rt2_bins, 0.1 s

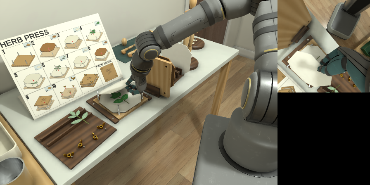R 455 -189 115, 78 -34 -53, -49 21 -85, 0, tips 13 35 104, 18 44 105, 3 44 105. Base. Camera 186 409 586, 29 -74 -61, -94 -34 -2

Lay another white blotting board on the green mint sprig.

0 127 129 121 128 128 128 255 128 128 128 128 128 128 128 128 128 128 128 128
